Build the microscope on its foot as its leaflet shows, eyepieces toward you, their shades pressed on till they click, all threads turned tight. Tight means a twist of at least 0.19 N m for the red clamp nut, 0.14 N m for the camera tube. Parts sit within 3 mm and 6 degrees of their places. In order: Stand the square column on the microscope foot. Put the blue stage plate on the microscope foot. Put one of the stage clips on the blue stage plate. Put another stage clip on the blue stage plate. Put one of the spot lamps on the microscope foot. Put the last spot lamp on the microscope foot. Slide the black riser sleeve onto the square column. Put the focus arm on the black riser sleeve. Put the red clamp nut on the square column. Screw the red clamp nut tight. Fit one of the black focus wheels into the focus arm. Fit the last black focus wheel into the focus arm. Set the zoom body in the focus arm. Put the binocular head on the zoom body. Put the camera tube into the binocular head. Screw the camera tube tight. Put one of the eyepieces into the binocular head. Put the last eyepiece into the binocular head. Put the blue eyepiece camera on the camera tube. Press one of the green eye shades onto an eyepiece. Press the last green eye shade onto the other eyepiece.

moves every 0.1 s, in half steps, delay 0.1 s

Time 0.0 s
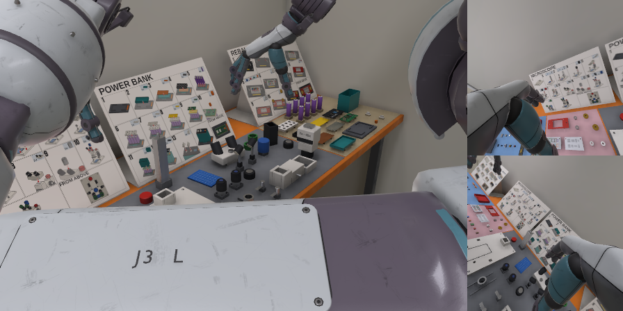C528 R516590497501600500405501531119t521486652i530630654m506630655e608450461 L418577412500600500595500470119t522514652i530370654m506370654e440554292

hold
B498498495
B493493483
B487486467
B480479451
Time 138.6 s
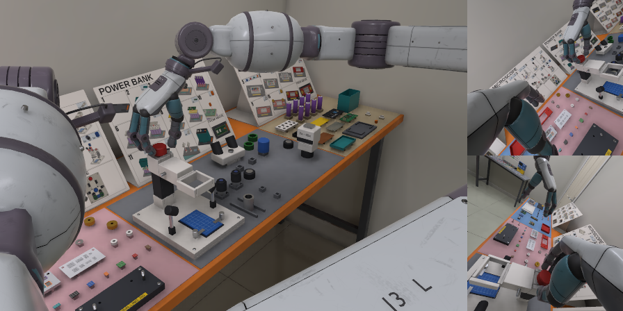C528 R453611461499600500427500432036t521530653i530587654m506586655e579562495 L423600389500600500548500412119t522514652i530370654m506370654e475556259

R497498500500414497500t500502501i500501501m500496500
R497500500500422497500t500504501m500495500
R497500500500442497500t500504500i500501500m500495500
R500498500500470497500t500505500m500499500e464484464
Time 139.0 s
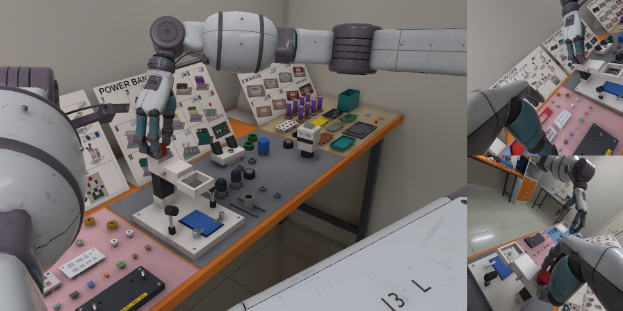C528 R453611461499600500476499403033t521532654i530588655m506583655e564561481 L423600389500600500548500412119t522514652i530370654m506370654e475556259

R502498499t500505499i500495499m500499499
R503498500502498499500t501512497i499490498m500496498
Rt501513496i499489498m500494498
R500500500t502509497i500493498m500495498
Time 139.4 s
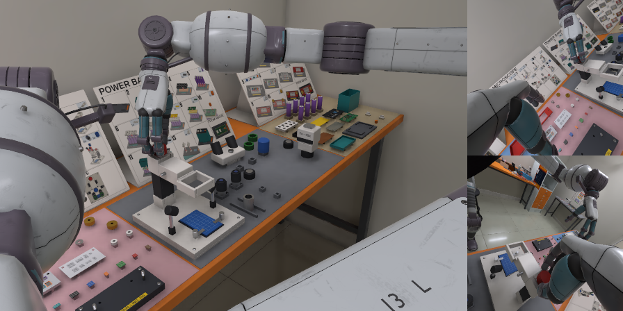C528 R453610461500600500484500401027t521536653i530584654m506582654e562560480 L423600389500600500548500412119t522514652i530370654m506370654e475556259

Rt502511497i500492498m500495498
R500500500500512500500t502513496i500491498m500494498
R502500499500538500500t502514496
R503500500498562501500e568512564
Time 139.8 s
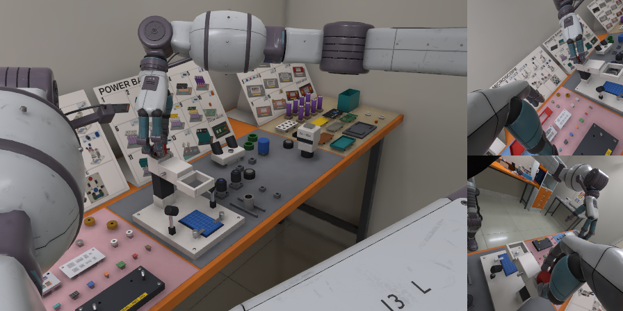C528 R452611461500600500481500402025t521536653i530583654m505581654e563560481 L423600389500600500548500412119t522514652i530370654m506370654e475556259

R503500500500578503500t502516496i499490498e584496575
R502500499498586504500t502518495i499489497m501494498e585480574
R503500498498582504500t502520495i499487497m501493498
R503500498497576502500t502520494
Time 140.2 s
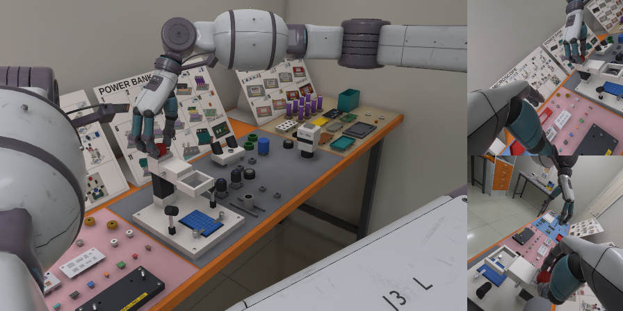C528 R453611461500600500430500429025t521537652i530583654m506581654e581558496 L423600389500600500548500412119t522514652i530370654m506370654e475556259

R500500497498572504500t502519495
R500502497498570504500t501517495i500488497
R500502497500568503500t501516495i500489497m500494498e522496514
R500502497498568501500t501515495i500490497e508540501
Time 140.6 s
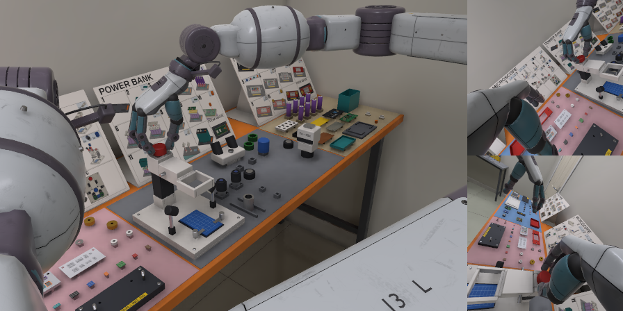C528 R453611460499600500404499472024t521537653i530583654m506581654e587553501 L423600389500600500548500412119t522514652i530370654m506370654e475556259

R499502498498574501500t502515496i499491498e496562491
R499502498501580502500t502514496
R499500498501586502500t502515496
R498502497500594500500
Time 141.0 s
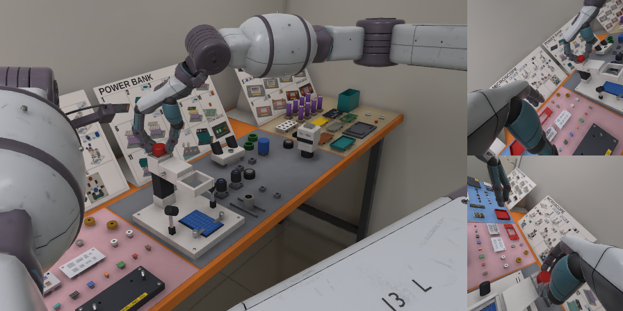C528 R453611460498600500403498525025t521537653i530583654m505581654e585561499 L423600389500600500548500412119t522514652i530370654m506370654e475556259

R498502497500600500500e435500453
R496502498502602499500
R496502498503596498500t501507498i500495499m501497499e421498434
R496500498503584498500t500501500i500500501m500500501
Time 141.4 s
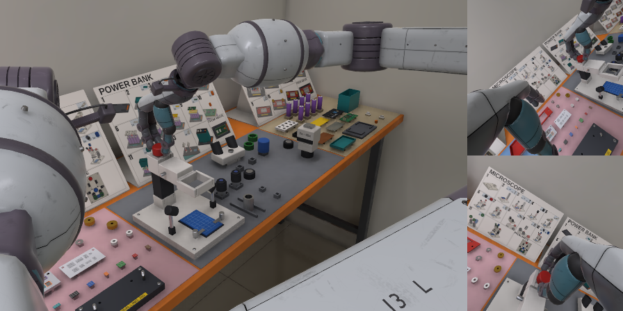C528 R452611460497600499435498576025t521537653i530583654m505581654e575562492 L423600389500600500548500412119t522514652i530370654m506370654e475556259

R499500498503558498500t500499500i500501500m500501500
R500502500502528499500
R501502502502494499500t501500499i500501499m500501499
R501500502502462499500t501499500i500502500m500501500e527490527
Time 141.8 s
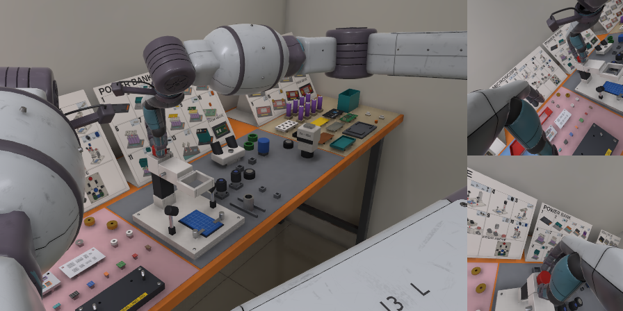C528 R452611460497600501472498596028t521534653i530584655m505582654e566563483 L423600389500600500548500412119t522514652i530370654m506370654e475556259

R501500502500434497500t501497500i500504500m500503500
R503498500500412497500i500503500m500503500e569490562
R504502502500402500500i500501500m500502500
R504498502500398500500t500499500i500498500m500502500e572500556
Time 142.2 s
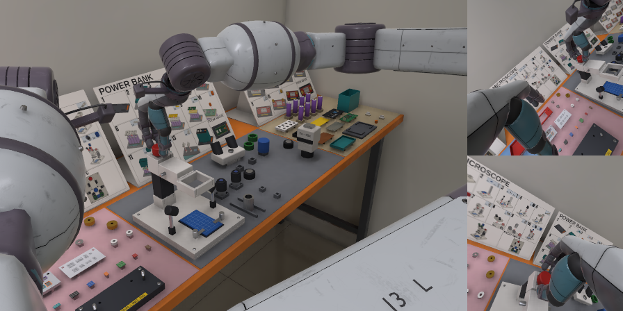C528 R452611459499600502429498571034t522532653i530588654m505585654e577561493 L423600389500600500548500412119t522514652i530370654m506370654e475556259

R504500502498404501500t500499500e564486548
R502498503498412501500t500498500i500499500
R502498503497420500500
R501500502497424500500e517506510
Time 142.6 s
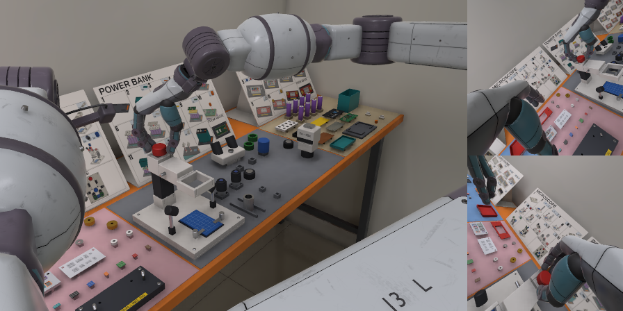C528 R453611460499600502401499513035t521530653i530586654m505587654e587560500 L423600389500600500548500412119t522514652i530370654m506370654e475556259

R500498503497426500500
R500498503497428500500
R500500503497428500500m501500500
R500502503497426500500
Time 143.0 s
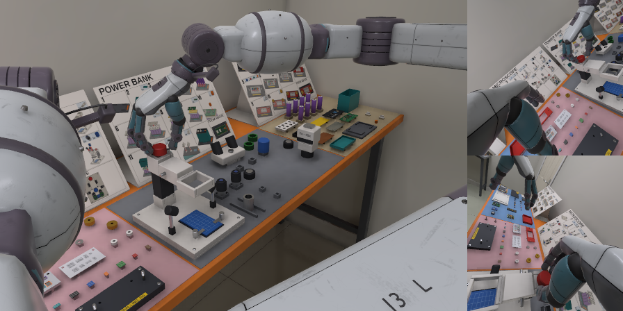C528 R453611460499600501408499462036t521530653i530586654m505587654e586563499 L423600389500600500548500412119t522514652i530370654m506370654e475556259

R498500501499424498500e453512465
R498500501500420497500e439494455
R496498501502416499500t500499500
R497498500500418497500t500502500m500497500
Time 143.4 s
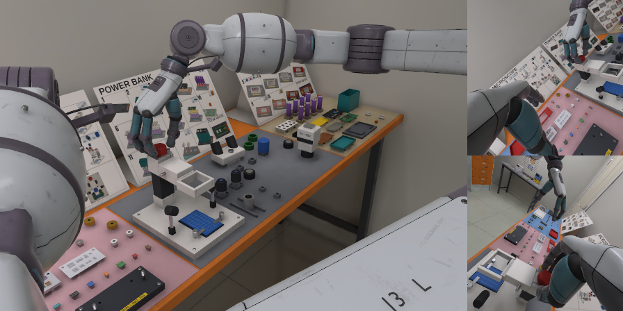C528 R453611461499600500436500424036t521530653i530587654m506587654e578564493 L423600389500600500548500412119t522514652i530370654m506370654e475556259

R499500498500426497500t500503501m500496500
R499498498500446497500m500496500e439478443
Rt500503500m500496500
R500498500500510497500t500505500m500496500
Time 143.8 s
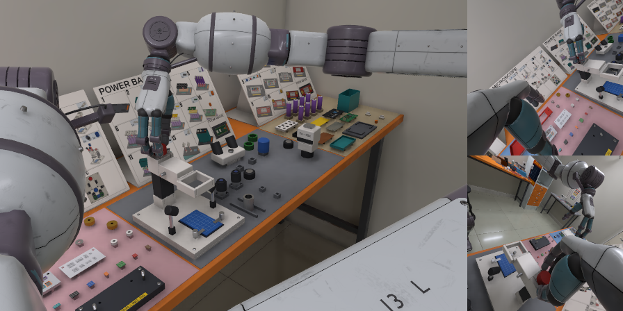C528 R453611461499600500483500401032t522532653i530586654m506583654e563561480 L423600389500600500548500412119t522514652i530370654m506370654e475556259

R503500500500542500500t500501500m499500500
R503502500500566500500t501508498i500495499m500499499e570516563
R503500500498582501500t502517495i500489497m500495498e582496574
R502498499497586502500t502523493i499485496m501492497
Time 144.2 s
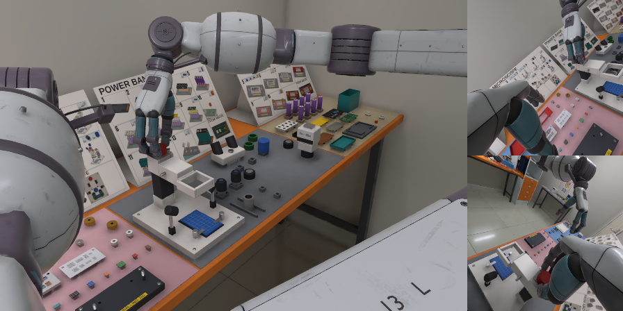C528 R453611461500600501459501409029t521535653i530585654m506582654e570563487 L423600389500600500548500412119t522514652i530370654m506370654e475556259

R502498496498582504500e571476558
R502498496498574504500t502522493i499485496m500492497
R502498496498572504500
R500498497498570504500t503521494i500486497
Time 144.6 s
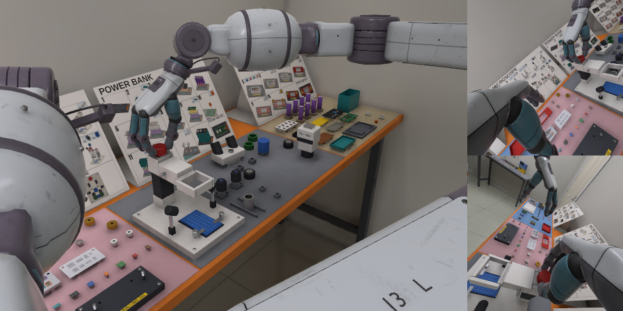C528 R453611460500600501412501452024t521537652i530583654m506581654e585557499 L423600389500600500548500412119t522514652i530370654m506370654e475556259

R499498496498570504500e521508512
R500498497498570504500e508536501
R499498498500574503500t502519495i499488497m501493498
R498498497501576502500t502516495i499489497m501494498
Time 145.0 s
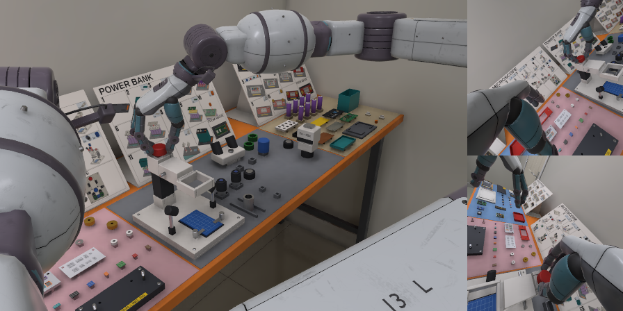C528 R453611460499600499400499500024t521538653i531583654m505581654e587559500 L423600389500600500548500412119t522514652i530370654m506370654e475556259

R497498495501584502500t502515495
R498498497500592500500t502515496i499490497
R496498498500598500500t502514496m500495498e435496453
R496498498501602502500
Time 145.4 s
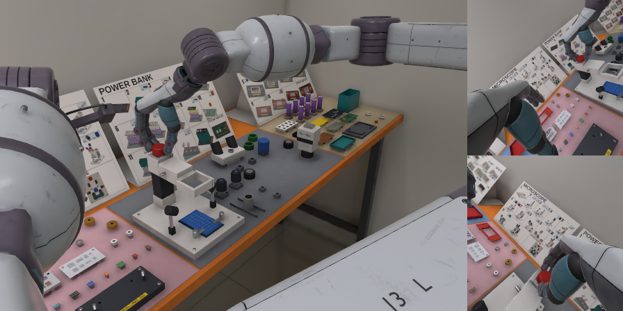C528 R453611460498600499418499558025t521537653i530583654m506581654e579560494 L423600389500600500548500412119t522514652i530370654m506370654e475556259

R496498498503596500500t501507498i500496499m500498499e425498436
R496498498502582499500t500501500i501500500m501500500
R497498500503556498500t500499500i500501500m500501500
Ri500501500m500501500
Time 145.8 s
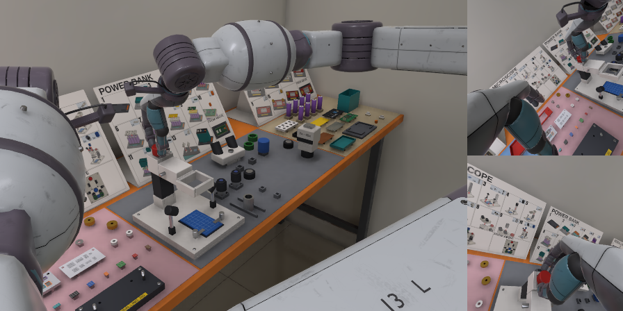C528 R452611460497600500468499595027t521535653i531584654m506582654e566561483 L423600389500600500548500412119t522514652i530370654m506370654e475556259

R502498499503490498500t501500500i500501500m500501500
R502498499502458499500t501499500i500502500m500502500e530490532
R503500500502430499500t501498500i500503500m500503500
R504500502500410500500i500502500e570492563
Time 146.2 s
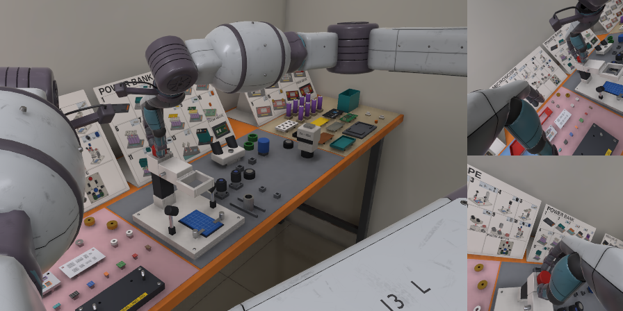C528 R452611459498600501461498592030t521534653i531585654m506583654e567560485 L423600389500600500548500412119t522514652i530370654m506370654e475556259

R504500502500400500500i499500500m500501500
R504498502500398500500t500498500m500501500e574500555
R504500502498404501500t500498500e561492545
R502498503497414500500t500498500e545484532
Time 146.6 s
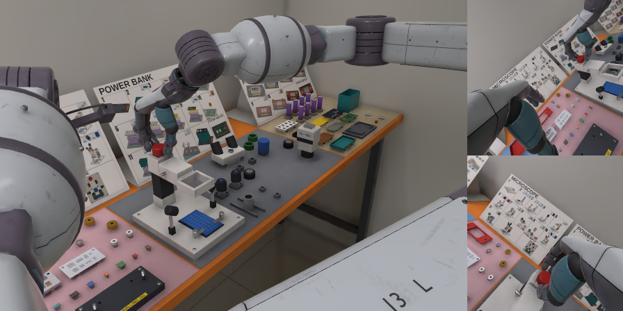C528 R453611460499600502408498540034t522532653i530587654m506586654e584558498 L423600389500600500548500412119t522514652i530370654m506370654e475556259

R502498503497422500500t500498500
R501500502497424500500
R501500504497426500500
R498500504497428500500
